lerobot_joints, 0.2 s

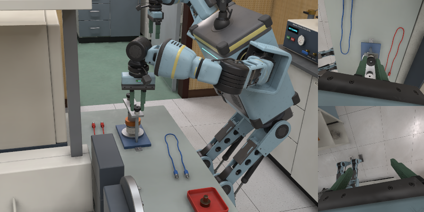R joints 60 115 -6 127 123 -96 31, 305 -421 214, 0 0 -100, 0 -100 0, 110. L joints 134 46 -90 79 -82 100 -66, 587 322 152, 1 -1 -100, 99 -17 1, 23. Torso joints 357. Base. Camera 901 1500 716, -29 -86 -42, -95 30 4
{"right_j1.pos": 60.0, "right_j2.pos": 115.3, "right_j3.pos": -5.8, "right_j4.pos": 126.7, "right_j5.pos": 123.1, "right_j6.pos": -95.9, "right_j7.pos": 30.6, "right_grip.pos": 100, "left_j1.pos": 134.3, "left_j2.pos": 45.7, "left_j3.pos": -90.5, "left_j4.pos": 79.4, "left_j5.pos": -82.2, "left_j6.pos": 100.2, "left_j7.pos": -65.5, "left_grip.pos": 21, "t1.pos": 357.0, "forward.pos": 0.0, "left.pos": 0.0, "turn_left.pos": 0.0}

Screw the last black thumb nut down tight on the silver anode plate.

{"right_j1.pos": 60.0, "right_j2.pos": 115.4, "right_j3.pos": -5.7, "right_j4.pos": 126.7, "right_j5.pos": 123.2, "right_j6.pos": -95.9, "right_j7.pos": 30.7, "right_grip.pos": 100, "left_j1.pos": 133.4, "left_j2.pos": 45.7, "left_j3.pos": -89.0, "left_j4.pos": 79.4, "left_j5.pos": -83.3, "left_j6.pos": 101.4, "left_j7.pos": -94.9, "left_grip.pos": 12, "t1.pos": 356.9, "forward.pos": 0.0, "left.pos": 0.1, "turn_left.pos": 0.0}
